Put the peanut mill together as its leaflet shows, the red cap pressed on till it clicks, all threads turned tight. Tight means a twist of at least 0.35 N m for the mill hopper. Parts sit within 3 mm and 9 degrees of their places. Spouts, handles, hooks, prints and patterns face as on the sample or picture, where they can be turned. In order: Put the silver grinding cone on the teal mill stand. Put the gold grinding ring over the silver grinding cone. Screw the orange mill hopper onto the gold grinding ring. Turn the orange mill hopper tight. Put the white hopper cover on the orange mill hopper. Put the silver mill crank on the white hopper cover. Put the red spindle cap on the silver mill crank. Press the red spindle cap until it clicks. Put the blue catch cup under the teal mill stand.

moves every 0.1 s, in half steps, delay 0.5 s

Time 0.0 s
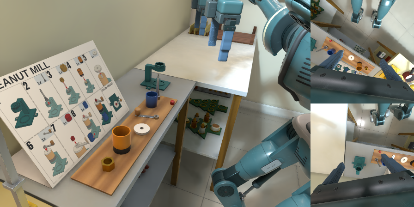C531 R553556492499600500500500400110e619520523 L546548394500600500500500400110e557504321

hold
B501502500
B504507500
B508515500
B512522500
B515528500
B517532500
B518534500
B518534499
B517532499
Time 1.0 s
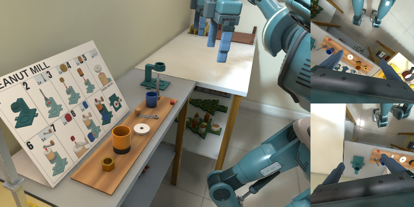C531 R551557488499600500500500400110e617520521 L544548390500600500500500400110e555504318

B515529500
B513524500
B510518500
B506511500
hold
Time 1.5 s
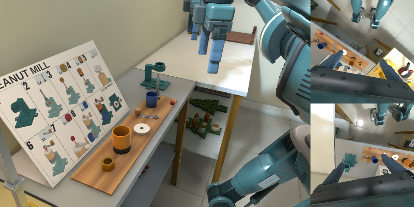C531 R542556471499600500500500400110e609520504 L535548373500600500500500400110e546504302

hold
hold
hold
hold
hold
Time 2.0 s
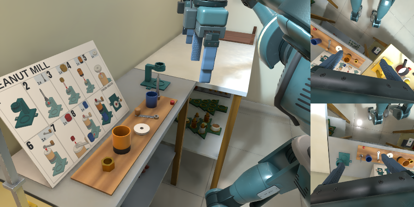C531 R536556461499600500500500400110e602520493 L529548363500600500500500400110e540504290

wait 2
R499500502
R501502504500502500500
R500506508498506501500e506506502
R501508513496508501500e510508503
R499510516496510501500e509514505
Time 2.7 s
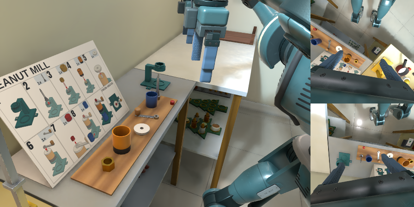C531 R536556461499600500500500400110e602520493 L530548363500600500500500400110e540504290

R498514520496512501500e511516505
R498518522496514501500e513520506
R498520522493516502500e511524505
R496524522491516502500e510530507
R495528519492514500500e506534508
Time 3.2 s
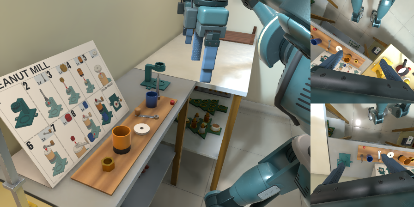C531 R536558463499600498495498400110e604522493 L530548363500600500500500400110e540504290

R493532519492514500500e500534506
R491534516492514500500e503532505
R488536513492514500500e496536505
R485538508492514498500e493534504
R480540503492512498500e484532504
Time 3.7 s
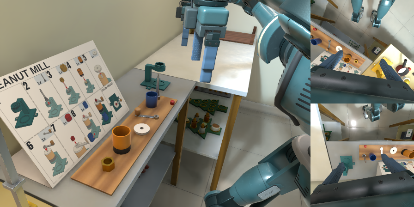C531 R536563469497600492482491402110e606528495 L530548363500600500500500400110e540504290

R478542498495508496500e481534501
R474538495496508499500
R474536490497506497500e473528499
R472532488499504498500e470522498 Le500496500
R470530487501504496500e468514497 Le502498501
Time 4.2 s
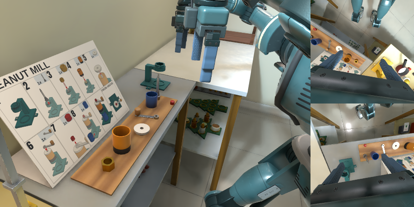C531 R533572472496599484470484406110e606537496 L530548363500600500500500400110e540504290

R468526489505504497500e463510498
R466524488507502498500e460504495
R468520489507500498500e462498493 Le500496500
R473516492509500498500e469494493 Le502498501
R474510495511502499500e471492494 Le500508500
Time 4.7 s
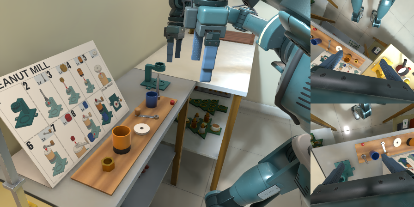C531 R526582471498598481464482408110e599544496 L530548363500600500500500400110e540504290

R478506498511502499500e472490496
R479502500509502498500e477486493 Le498504499
R480502503508500500500e479484492
R482500503510500501500e483484493
R487500502510502501500e487490496
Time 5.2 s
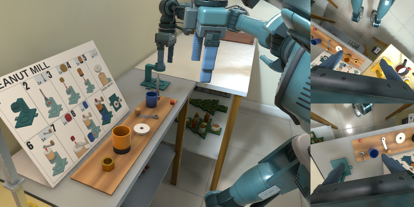C531 R518587468500599488463488408110e590545495 L530548363500600500500500400110e540503290

R491498504508502500500e489488495
R493498504
R495498503502500501500
R498500501502500501500
hold
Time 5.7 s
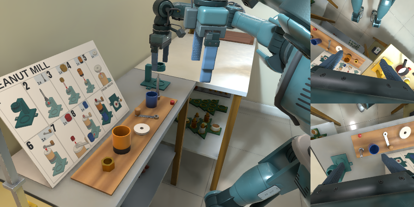C531 R513587468500600496462497408110e584541493 L530548363500600500500500400110e540504290

hold
hold
hold
hold
R502512501500500500460
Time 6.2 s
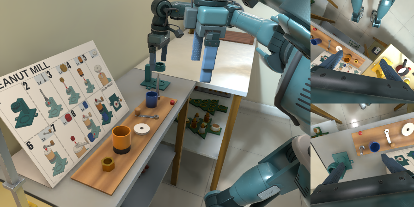C531 R511587469500600500461500408110e582540493 L530548363500600500500500400110e540504290

R502526501500500500460
R503546503500500500460
R503558503500500500460
R503560503501500498460
R502554501500500500460
R500546500
R502542501500500500500
R502538501
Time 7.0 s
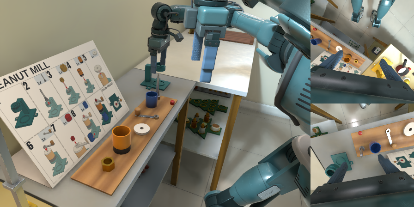C531 R512592469500600500461500408086e583541493 L530548363500600500500500400110e540504290

R500532500
R500518500
hold
hold
hold
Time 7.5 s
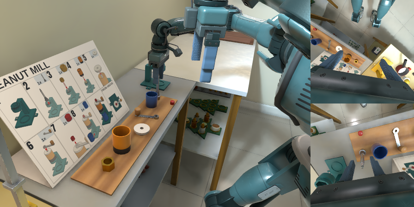C531 R512606470500600500461500408041e583544493 L530548363500600500500500400110e540504290

R500498500500500500463 L517500499
R500496500 L533500495
R500486500 L541500493
R499474502 L539500494500498500500
R498458506 L526500497
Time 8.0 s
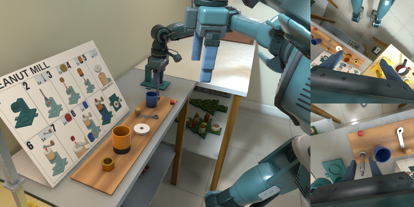C531 R512610470500600500461500408037e582545493 L530548363500600500500500400110e540504290

R499444516500498500500
R501428540
R503422561500496500500
R505426578
R506432587500496500500
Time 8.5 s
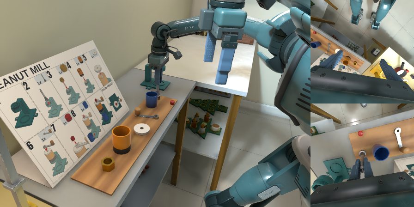C531 R512605470500600500461500408010e583544493 L538548362500600500501500400110e541503288

R507440593
R507446593502496501500e504486499
R505462585502496501500e498486499
R505482570
R503510549
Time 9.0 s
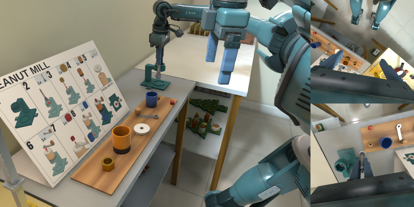C531 R513588484500600500463500407010e586542494 L538548362500600500501500400110e541503288

R501528525502498501500
R501534511
R501530502
hold
R501506498
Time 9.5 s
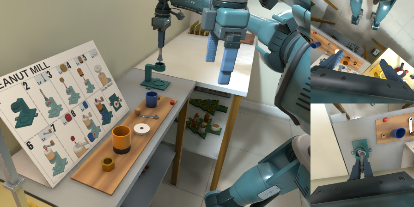C531 R515580506500600500466500406010e588540494 L538548362500600500501500400110e541503288

hold
R500498500
hold
hold
hold
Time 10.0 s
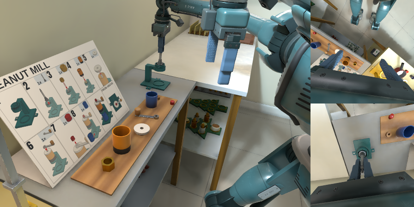C531 R515586507500600500467500406010e589541494 L538548362500600500501500400110e541503288

hold
R500502500
R498506499
R498508501
R499510502498500499500
R500510500
R500510500
R500510500
R500514500
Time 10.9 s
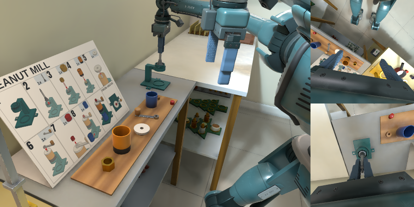C531 R515587508500600500467500406010e588541494 L538548362500600500501500400110e541503288

R499500502
hold
hold
R501500498
hold
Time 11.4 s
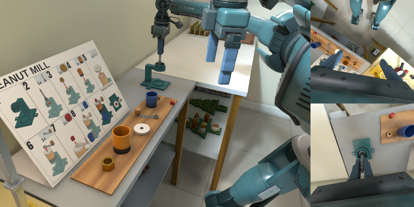C531 R515588508500600500466500406010e588541494 L538548362500600500501500400110e541503288

hold
R500498500
R500494500
hold
hold
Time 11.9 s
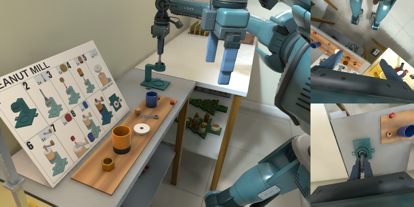C531 R515588508500600500467500406010e588541494 L538548362500600500501500400110e541503288

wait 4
R500502500
R500504500
R501508498
R501508498502500501500
R502512501
R501516502
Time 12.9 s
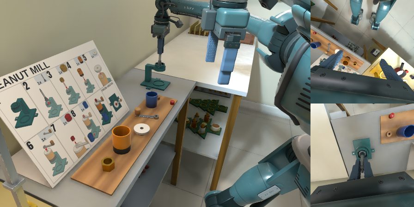C531 R515587508500600500467500406010e588541494 L538548362500600500501500400110e541503288

R499500502
hold
hold
hold
hold
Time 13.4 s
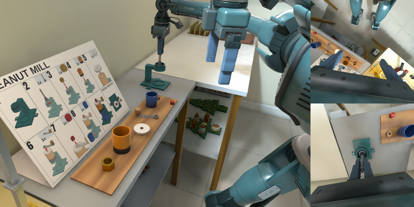C531 R515588507499600501467500406010e588541494 L538548362500600500501500400110e541503288

hold
R502502501
R502504501
hold
R500506500
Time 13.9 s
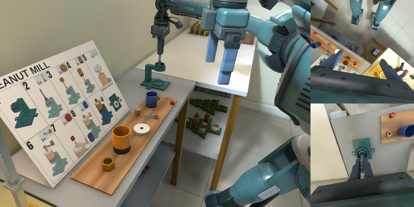C531 R515588508500600500467500406010e588541494 L538548362500600500501500400110e541503288

hold
hold
R501506502
hold
R502506499
hold
R500508500
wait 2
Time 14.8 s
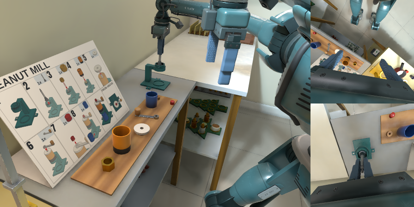C531 R515588508499600500467500406010e588541494 L538548362500600500501500400110e541503288

R500500500500500500500
R500504500
R500506500
R501506498
R501506498
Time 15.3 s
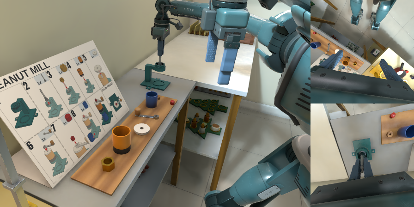C531 R515589508500600500467500406010e588541494 L538548362500600500501500400110e541503288

R500508500501500498500
R500510500
hold
hold
hold
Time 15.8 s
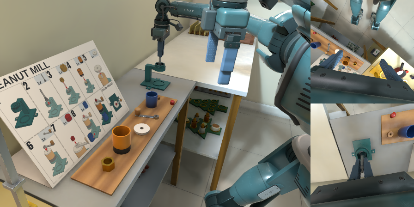C531 R515590507500600500467500406010e588542494 L538548362500600500501500400110e541503288

R501508502
hold
hold
R500500500
hold
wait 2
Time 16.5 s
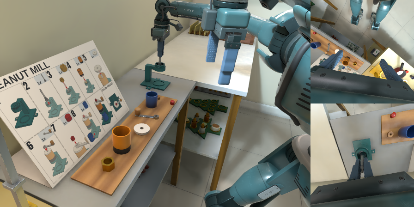C531 R515590507501600500467501406010e588542494 L538548362500600500501500400110e541503288

hold
R500498500
R500496500
hold
R498496499
hold
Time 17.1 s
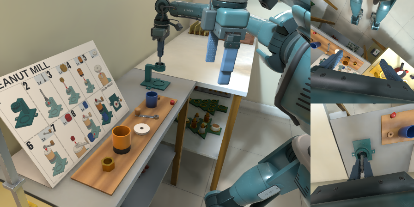C531 R515590507501600500467501406010e588542494 L538548362500600500501500400110e541503288

hold
hold
R500502500
R500504500
R500504500
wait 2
R500502500499500502540
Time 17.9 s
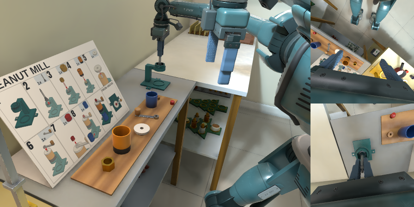C531 R515590507501600500467501406010e588542494 L538548362500600500501500400110e541503288

R500502500499500502540
R500500500500500500537
hold
hold
hold
hold
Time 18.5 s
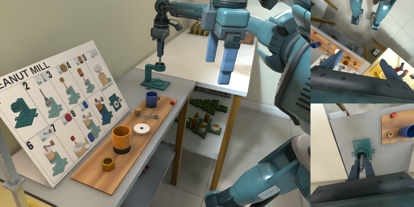C531 R515591507500600500467500406025e588542494 L538548362500600500501500400110e541503288

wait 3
R500490500500502500500
R500478500500504500500
R499456496499510498500
R498432491499520496500
R494416476499528496500
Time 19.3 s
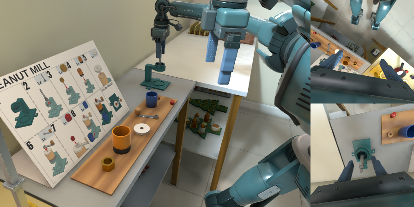C531 R515590507501600500467501406053e588542494 L538548362500600500501500400110e541503288

R488416453497532495500
R483434429495532495500
R476462408495534495500
R474492395495536495500
R473514390495536495500e468494487
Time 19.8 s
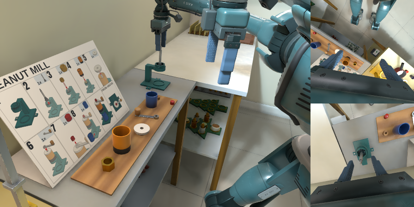C531 R515579506503600499457501410053e586540494 L538548362500600500501500400110e541503288

R472526388495536495500
R472530388495536496500
R472534388493538496500
R472534388493538496500
R471532390492536498500
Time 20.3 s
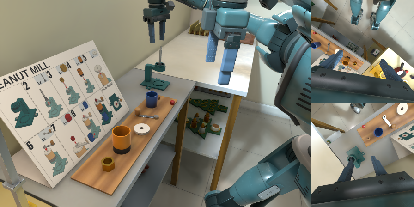C531 R508569481507600494429500429053e576536490 L538548362500600500501500400110e541503288

R471530390492536498500e456502473
R471530392492536498500e458500471
R469532391492536500500
R471534392494536500500
R471532392494538500500
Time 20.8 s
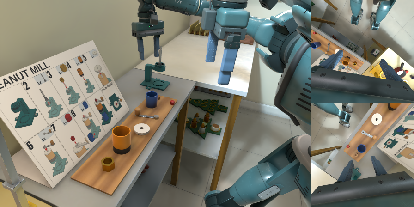C531 R501576455508599487412501453053e568537486 L538548362500600500501500400110e541503288

R471532392492538500500
R469536391492536500500
R469538391491536502500
R470538394493536502500e458510449
R469540396493536502500e458510442
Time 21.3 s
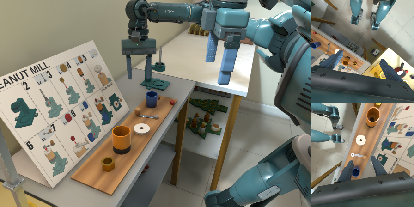C531 R493585426503598479401500484053e556539478 L538548362500600500501500400110e541503288

R469542396493536502500
R469546398493536502500
R470548400493536504500
R472556407493536504500
R475560420495534505500
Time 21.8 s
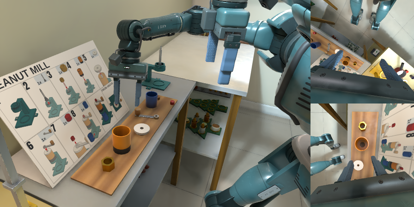C531 R485594398495596473401500517053e544542465 L538548362500600500501500400110e541503288

R480556445497526503500
R490546470497518503500
R494532490497510503500
R498516499499504502500
R500502500
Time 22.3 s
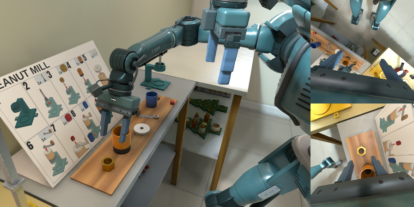C531 R477607372484594470412500547053e534548448 L538548362500600500501500400110e541503288

hold
hold
hold
hold
hold
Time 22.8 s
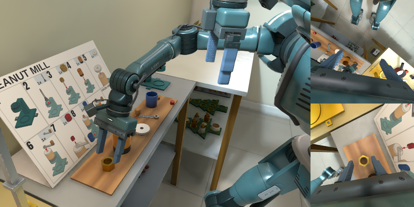C531 R475616366479593471418500557053e532553441 L538548362500600500501500400110e541503288

R497510503500508500500
R495522505500514500500
R497530503
R498530501500504500500
R498520501500502500500
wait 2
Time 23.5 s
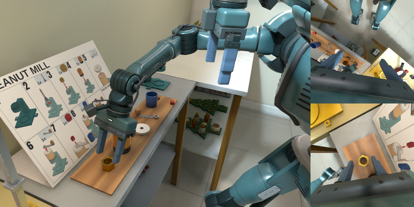C531 R475617367478593472420499560053e532553441 L538548362500600500501500400110e541503288

hold
R502500501500500500460
R502500501500500500460
R500500500500500500460
R498500499500500500460
hold
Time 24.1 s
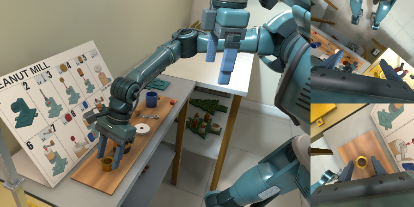C531 R474622367477593472422500563053e532555440 L538548362500600500501500400110e541503288

hold
R502492501
R502478501
R500456506500502500500
R501432513
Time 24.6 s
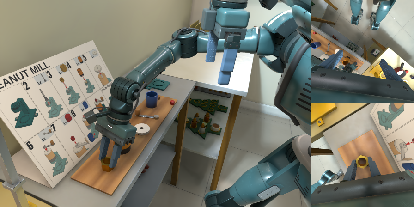C531 R474622367477593472422499563033e532556440 L538548362500600500501500400110e541503288

R505416526500504500500
R510406544500506500500e515446550
R517412563e524448563 Le499500502
R522420577500504500500
R523432586501506498500
R524438592499506498500
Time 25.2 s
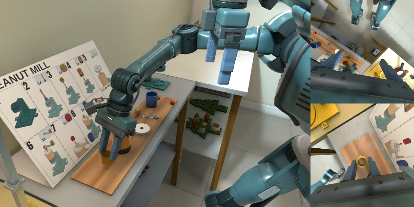C531 R474614368477593473423500563033e532551442 L538548362500600500501500400110e541503288

R526446597500504500500
R527452601500504500500
R527460601501506498500
R526464605
R528466606500504500500
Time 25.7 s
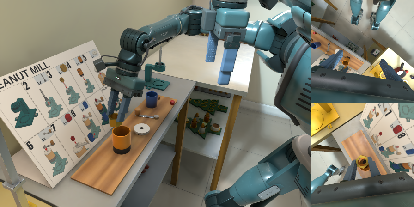C531 R479592385475593474426499567033e539540458 L538548362500600500501500400110e541503288

R530470606500506500500
R530472606500506500500e573496550
R528476606500504500500e568496540
R529478608501504498500
R529480608501506498500
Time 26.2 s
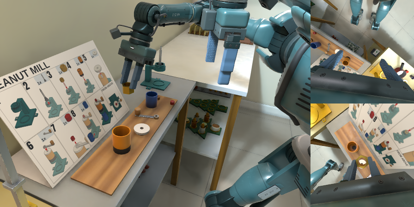C531 R487580411475593474429500570033e554537477 L538548362500600500501500400110e541503288

R529480608
R529482608502504501500
R529484608502506501500
R529486608500506500500
R529488608500506500500
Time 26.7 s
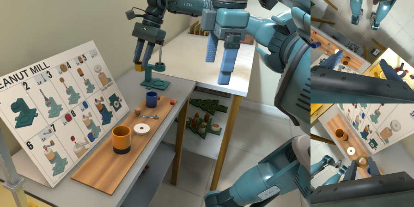C531 R495573442474593475432500574033e577537490 L538548362500600500501500400110e541503288

R529490608
R531492611500504500500
R531496609501506498500
R528500606
R526508597502504501500
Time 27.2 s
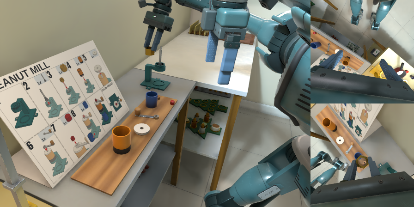C531 R503569467472593477435500576033e588540494 L538548362500600500501500400110e541503288

R521522579502504501500
R513534549500504500500
R506550523
R502570507
R502582501
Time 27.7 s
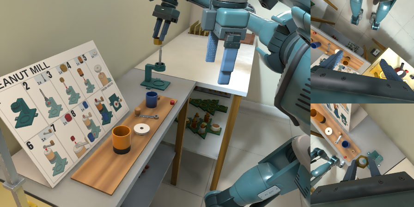C531 R511567496472593477438500579033e596541496 L538548362500600500501500400110e541503288

R501584498
R501570498
R501552498
R500530500
hold
